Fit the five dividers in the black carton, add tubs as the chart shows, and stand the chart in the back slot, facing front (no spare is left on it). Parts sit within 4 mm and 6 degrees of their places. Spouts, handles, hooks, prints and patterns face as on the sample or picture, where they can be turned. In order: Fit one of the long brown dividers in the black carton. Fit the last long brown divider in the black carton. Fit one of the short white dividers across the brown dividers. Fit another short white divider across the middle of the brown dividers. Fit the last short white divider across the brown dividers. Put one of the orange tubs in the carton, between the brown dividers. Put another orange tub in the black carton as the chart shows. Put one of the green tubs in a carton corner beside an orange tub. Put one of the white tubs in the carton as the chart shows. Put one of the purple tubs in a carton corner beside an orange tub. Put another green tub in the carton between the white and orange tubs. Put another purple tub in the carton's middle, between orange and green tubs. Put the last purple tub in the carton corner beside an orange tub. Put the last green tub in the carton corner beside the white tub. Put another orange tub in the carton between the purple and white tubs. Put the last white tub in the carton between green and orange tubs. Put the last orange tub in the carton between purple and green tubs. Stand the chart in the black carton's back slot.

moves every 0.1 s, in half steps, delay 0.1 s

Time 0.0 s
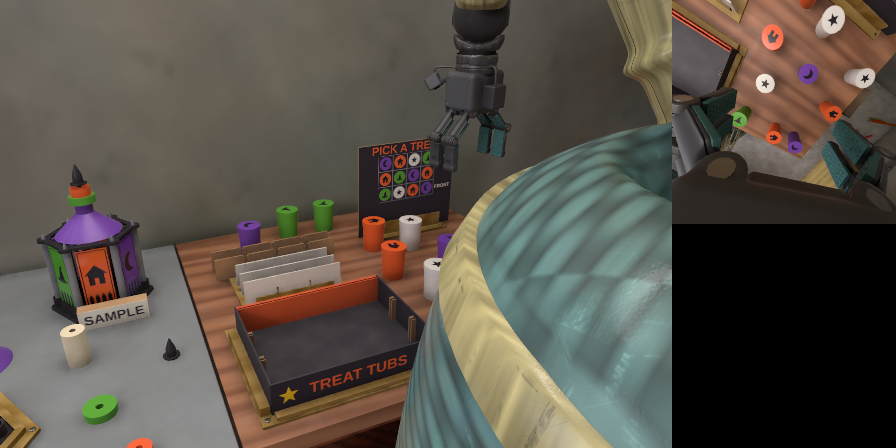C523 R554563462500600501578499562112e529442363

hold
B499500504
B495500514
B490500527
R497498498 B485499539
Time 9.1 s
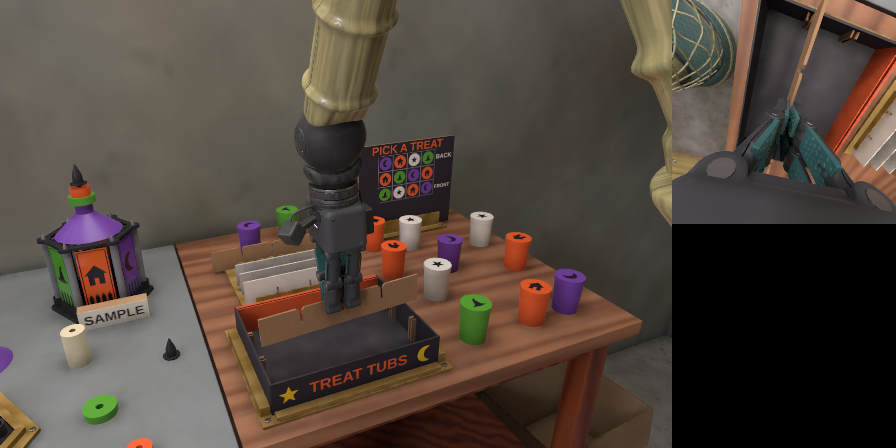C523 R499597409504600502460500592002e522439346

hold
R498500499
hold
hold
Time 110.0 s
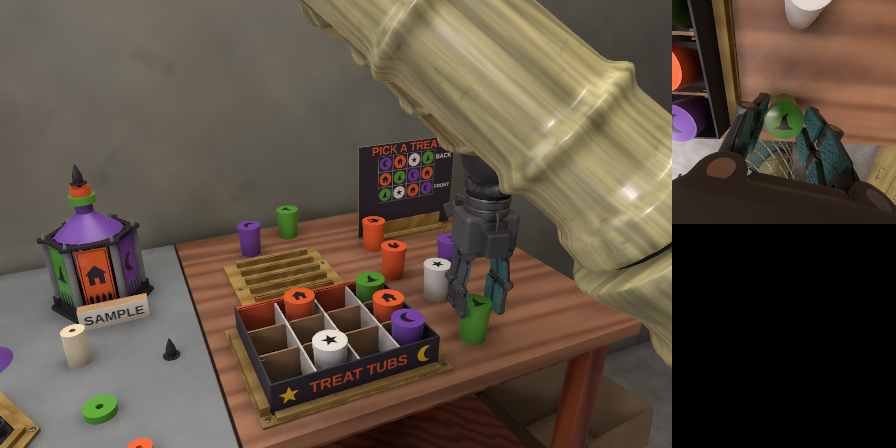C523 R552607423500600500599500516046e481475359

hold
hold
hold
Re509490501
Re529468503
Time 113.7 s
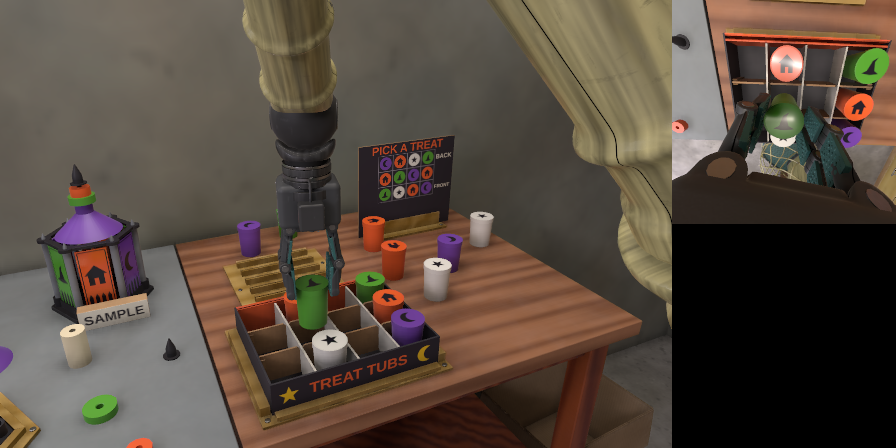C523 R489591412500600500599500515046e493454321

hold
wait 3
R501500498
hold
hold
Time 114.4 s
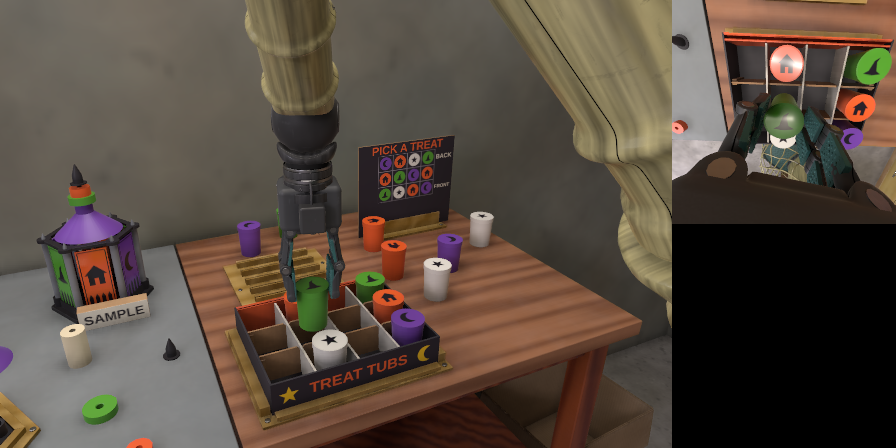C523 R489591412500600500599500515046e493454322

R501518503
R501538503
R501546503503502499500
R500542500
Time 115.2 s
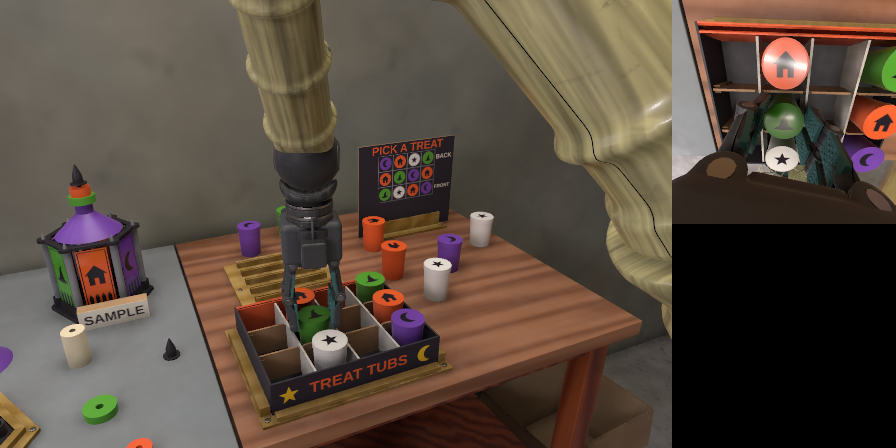C523 R489604413500600500599500515047e490458331

R498504499e496504502
Re496504499
hold
hold
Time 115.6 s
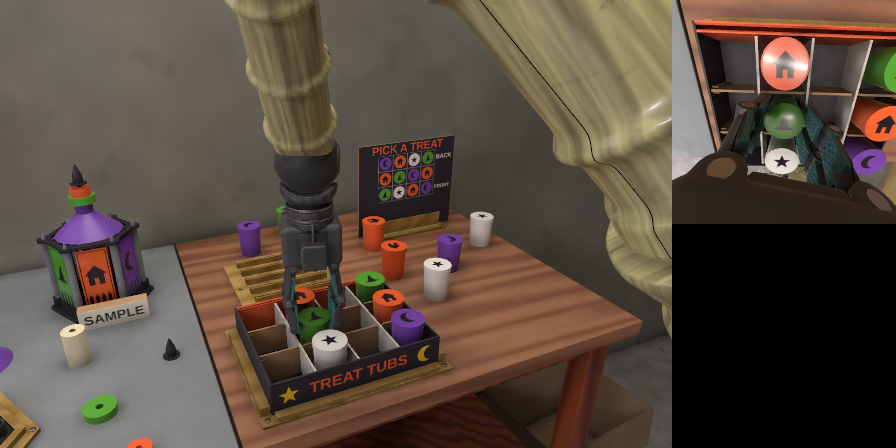C523 R489604413500600501599500515046e489458331

R500500500
hold
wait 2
R500500500500500500510
R500500500500500500507
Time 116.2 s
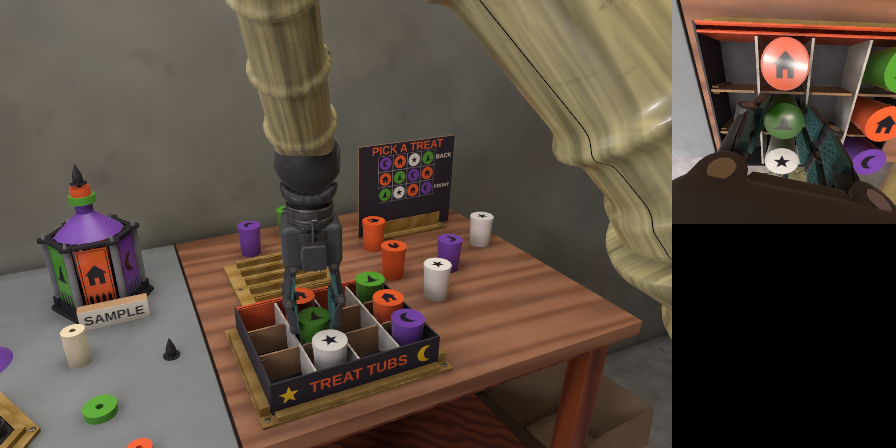C523 R489604413500600501599500515046e490458331

hold
hold
R499490497
R498466499
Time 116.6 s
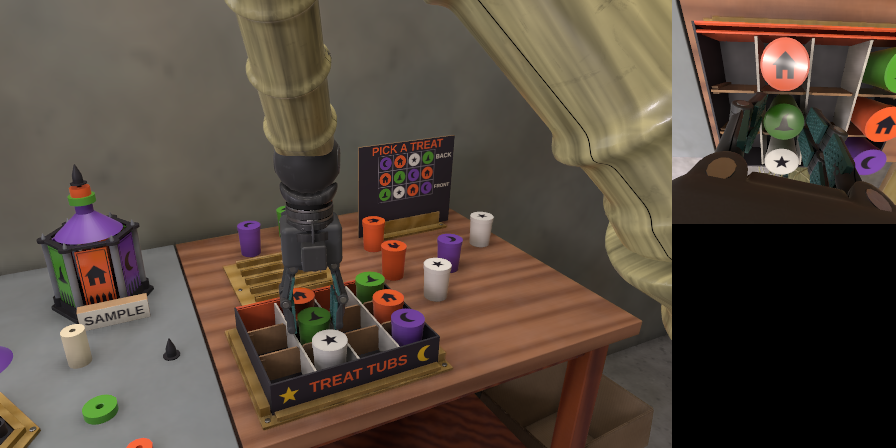C523 R489604413500600500599500515054e490458331

R496454507500498500500
R490472525500494500500
R481494550500492500500
R469504574500486500500e486520553
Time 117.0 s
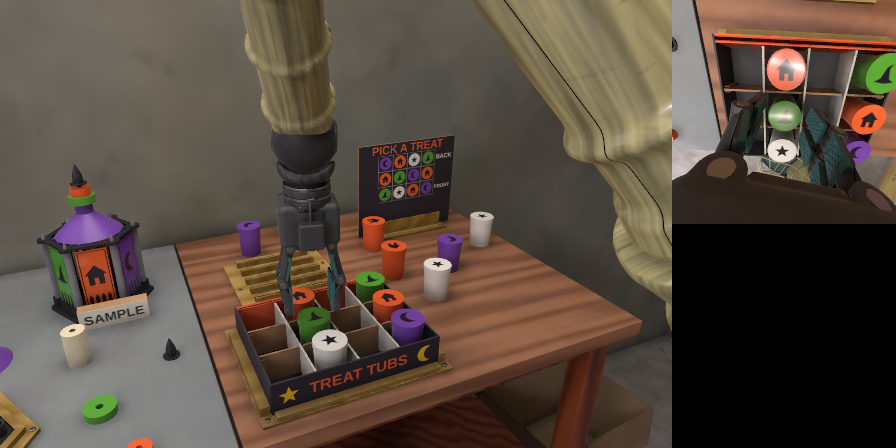C523 R488597416500600501598500517054e491457331

R463502586500482500504e485526565
R463498591500482500500e489526570
R463500593502482501500e492526572
R460502594502482501500e493530570
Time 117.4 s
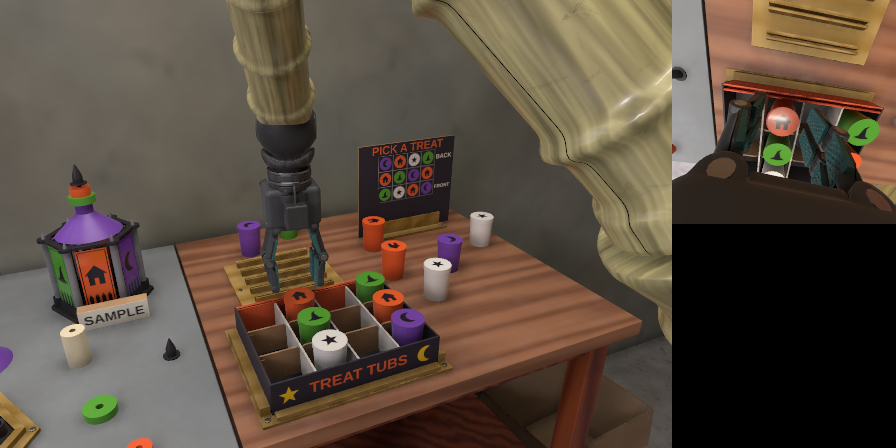C523 R480598436501600500595499530058e488463346

R460500594502482501500e495532572
R460500594502482501500e497534573
R460498594502482501500e498536571
R460500594501482503500e499540572
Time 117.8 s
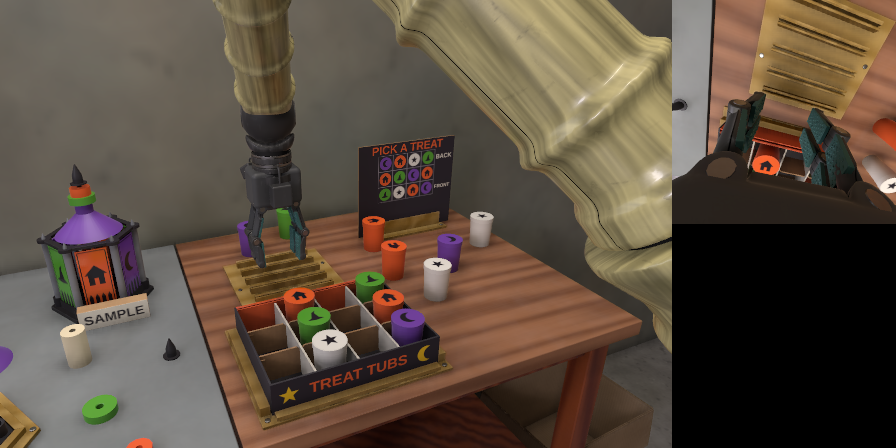C523 R471598457501600500590499543058e487471362

R460500594501482503500
R462500595502482501500
R460500594502480501500
R461500592502480501500
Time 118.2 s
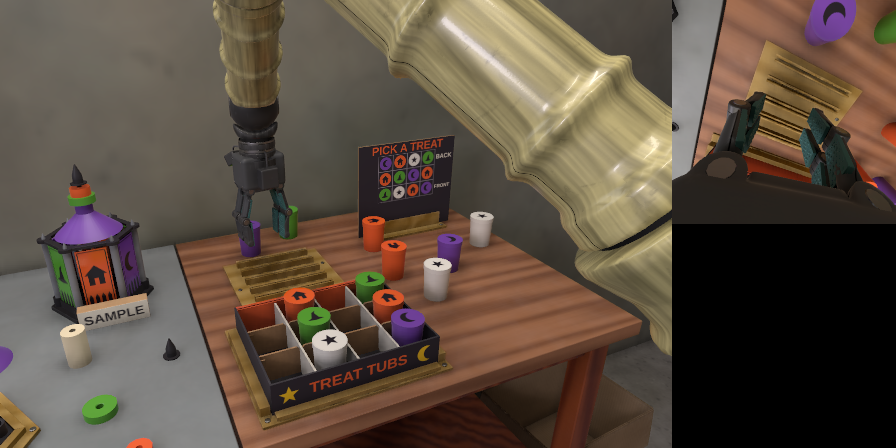C523 R462598478501600500583500555058e487481379

R462498588502482501500e504558565
R466498578502486501500e504556558
R472500563501488503500e507548551
R480500544501490503500e507534536
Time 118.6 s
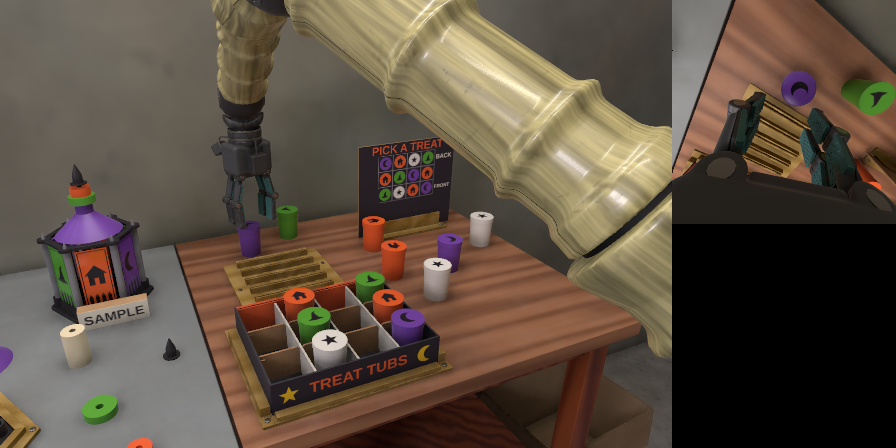C523 R455598497501600500576499565058e488494392

R488498525
R493498510502498501500
hold
hold
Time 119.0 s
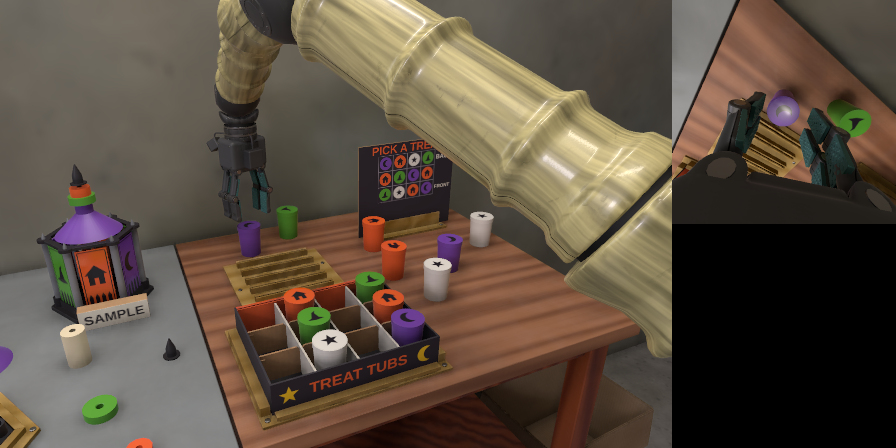C523 R452598502500600500573500568058e489497396

hold
hold
R499496497
hold
R499496497
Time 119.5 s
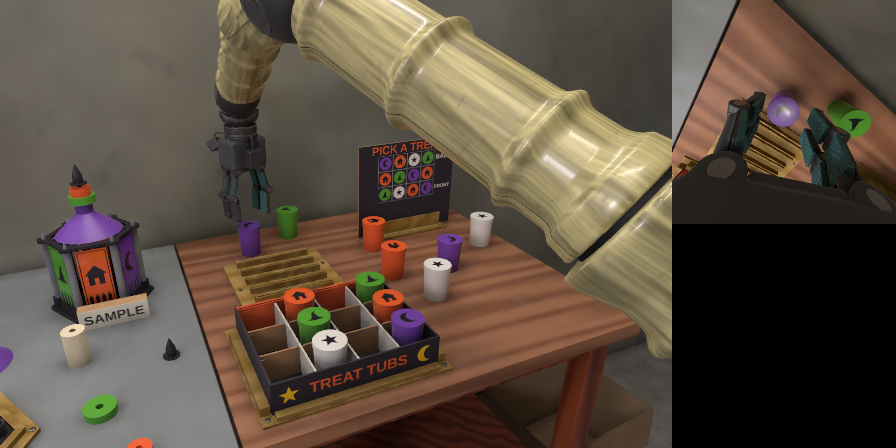C523 R452598502500600500573500568058e489496395

hold
hold
R501518498
R501536498
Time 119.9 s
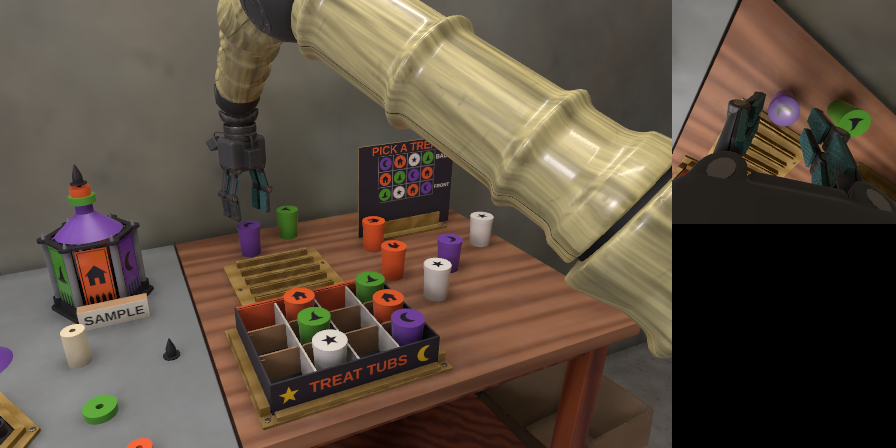C523 R452599502500600500573500568058e489497396

R501538498
R499530497
R499518497
R499508497
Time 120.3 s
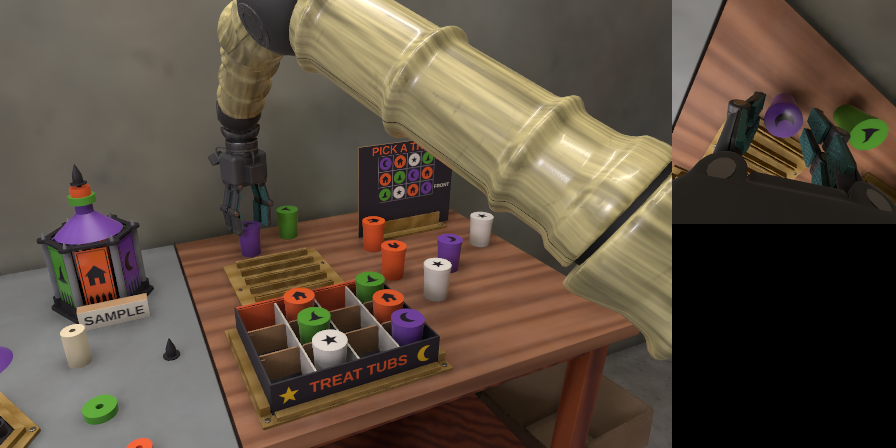C523 R452606502500600500573500568058e488500397

hold
hold
R501498498502500501484
hold
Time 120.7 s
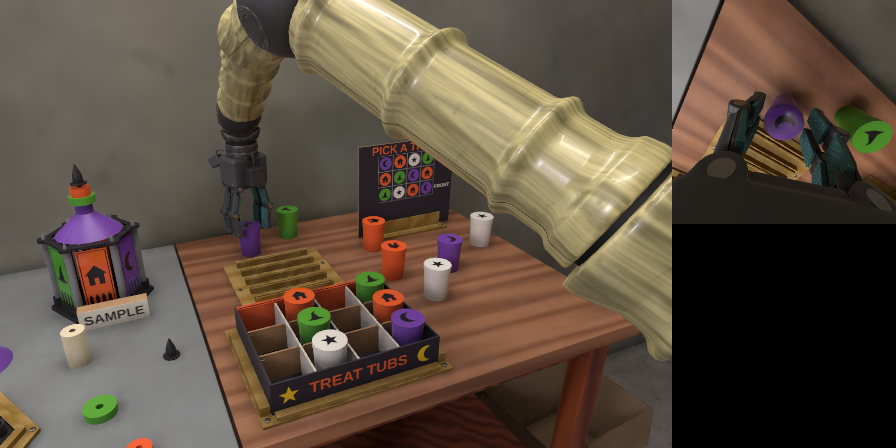C523 R452607502500600501573500568053e488500397

hold
hold
hold
hold
R498478499500498500500
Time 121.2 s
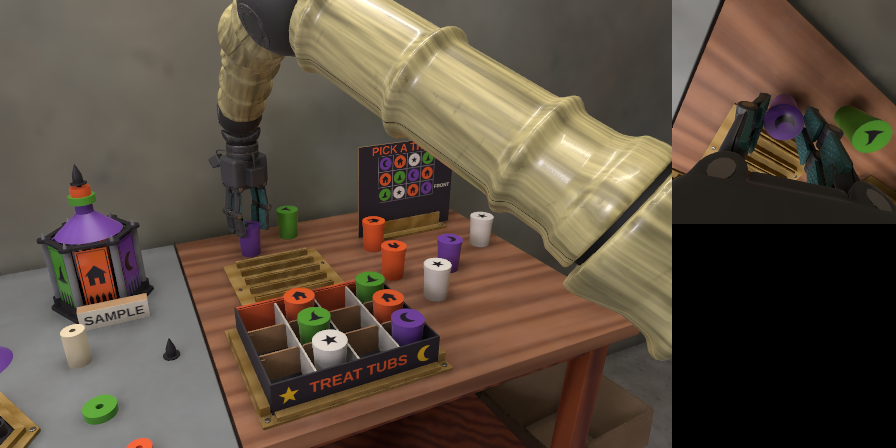C523 R452607502500600501573500568046e488500397

R498454499500496500500
R501430498500492500500
R504418493500486500500e512462482
R517422471500482500500
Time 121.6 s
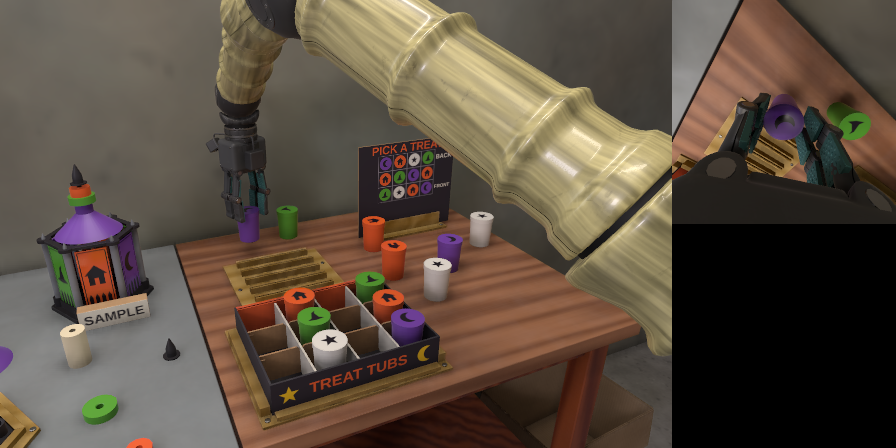C523 R453594501499600501568500573046e490493394

R533436445501478498500
R544460424501478498500
R552484412498478499500
R553498411498480499500
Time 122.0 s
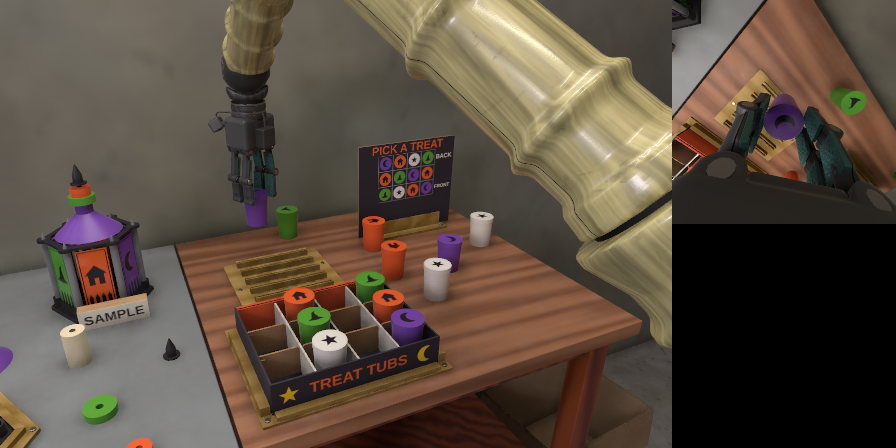C523 R462585486499600501555499583046e496475383

R553500411498480499500e525434442
R555498409498480499500e527438443
R556498407498480499500
R555498409498480499500
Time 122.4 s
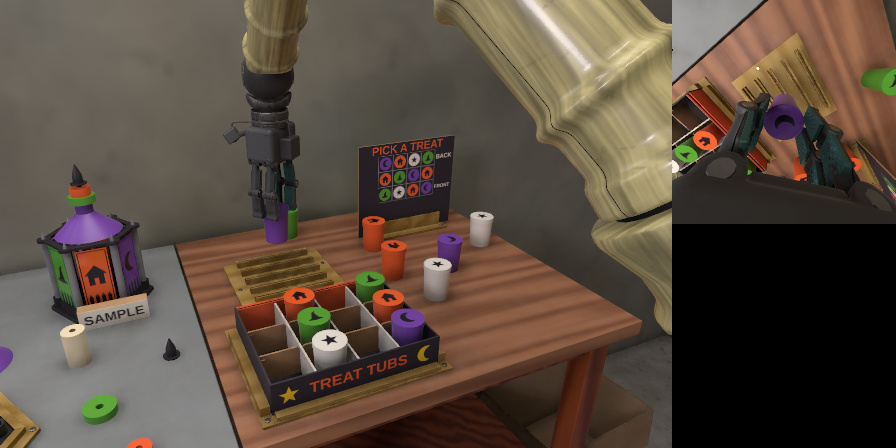C523 R474585467499600501542500591046e503460370

R553498411498482499500
R555500409499482497500
R555498409499480497500e539454449
R556498410498480499500e543456452
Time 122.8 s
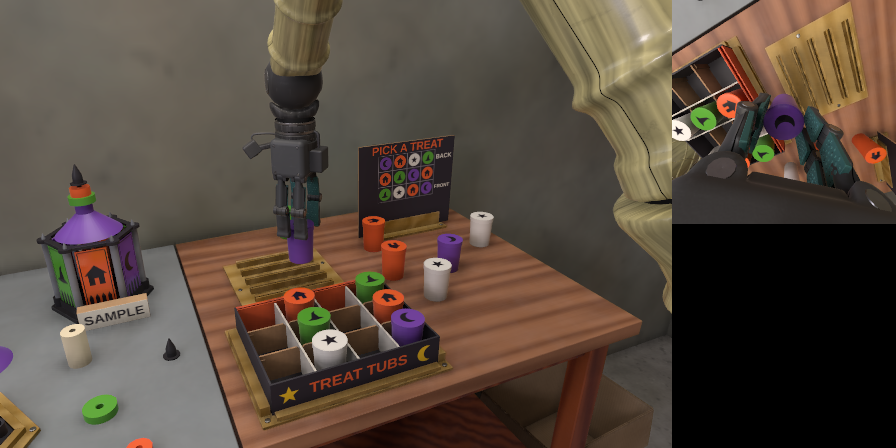C523 R486585447500600501528499596046e512449359

R556498410498480499500e547458452
R555500409498480499500e549460453
R552500412500480500500e548464455
R547508423500482500500
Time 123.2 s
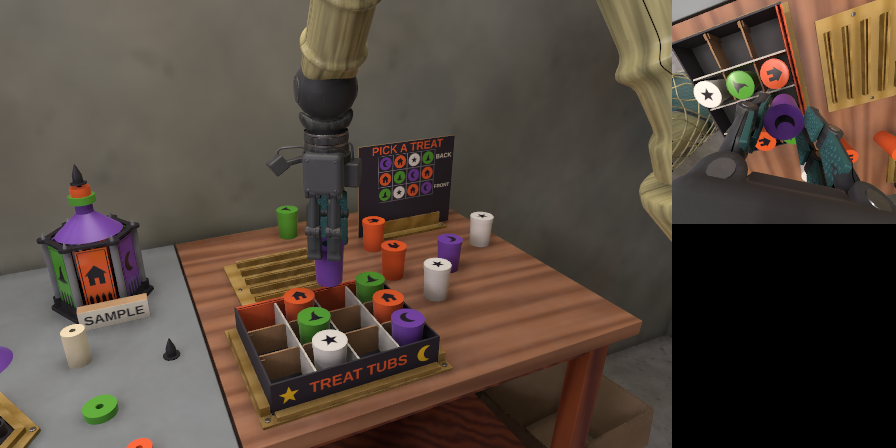C523 R498585428499600501513499599046e523440349

R537518438498484499500
R522526464498488499500
R507526486498492499500
R502516497
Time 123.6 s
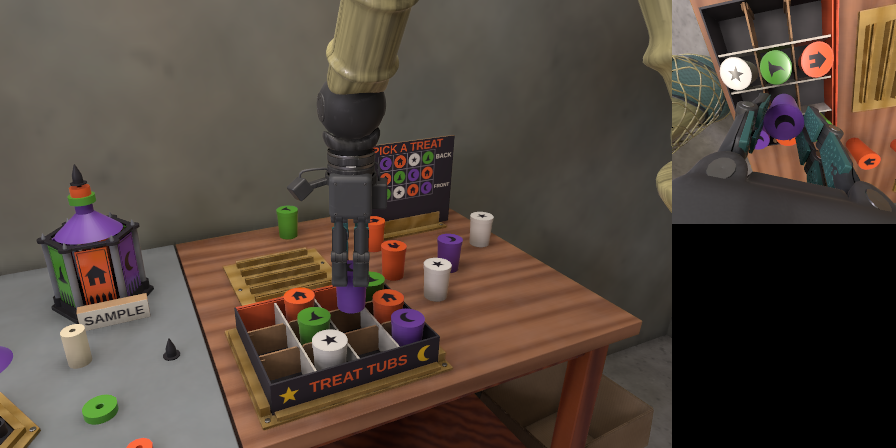C523 R503590419500600501503499600046e528438349

R500504500
hold
hold
hold
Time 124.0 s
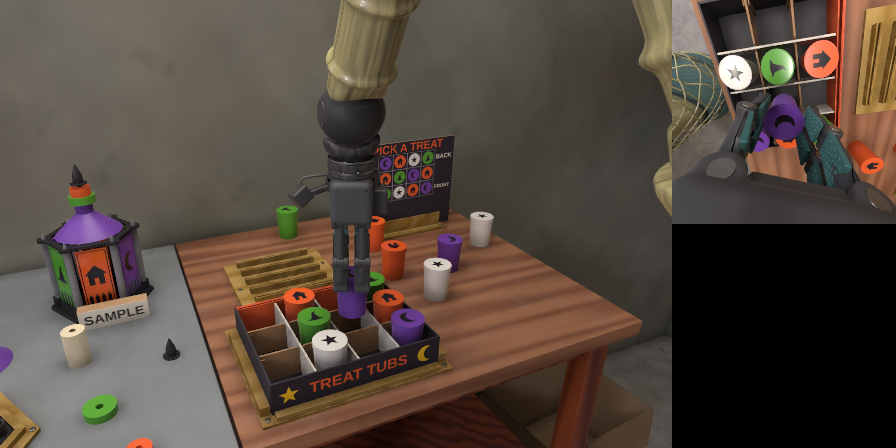C523 R503591419500600500503500600046e528438349

hold
hold
R500500500
hold
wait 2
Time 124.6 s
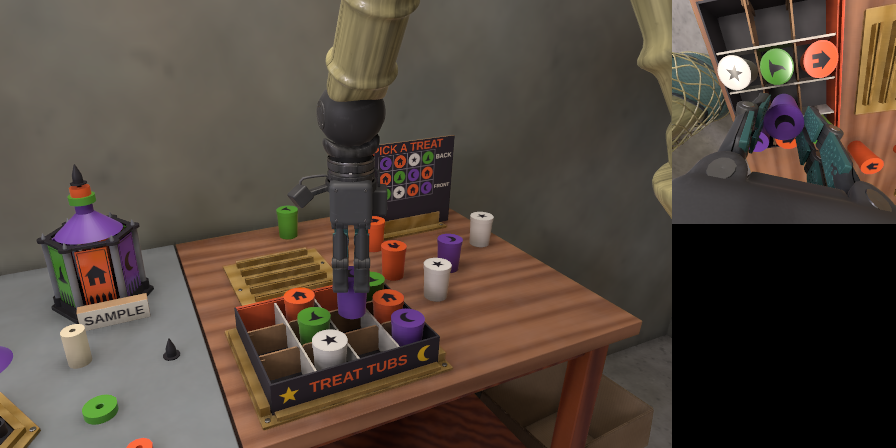C523 R503591419500600500503500600046e528438350

R501518498
R501538498
R500546500
R500542500
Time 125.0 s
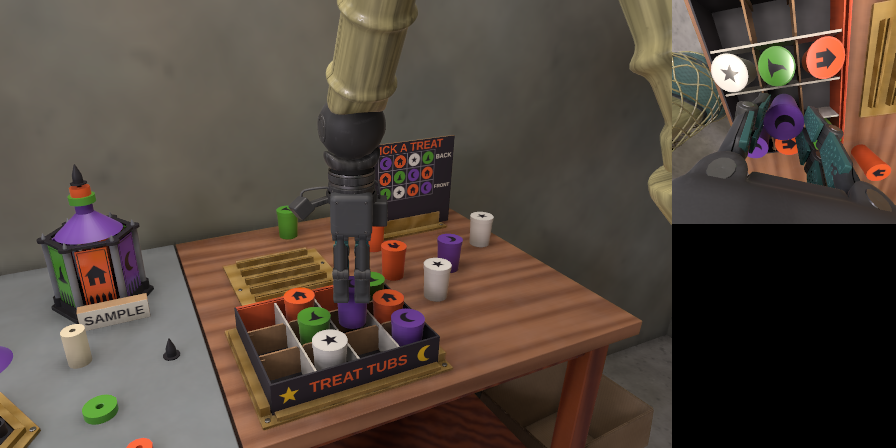C523 R504598419500600500503500600046e526440355

R499534497
R501526498
R501518498
R500510500
